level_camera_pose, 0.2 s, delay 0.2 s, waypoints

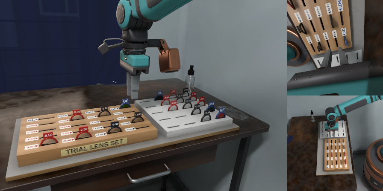R -24 231 631, -1 100 -1, -41 0 91, 22. Camera 338, 2 35 94, 100 -4 0
R494558408499600499459500591022

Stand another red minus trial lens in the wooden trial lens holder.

R520559418500600501458499591022
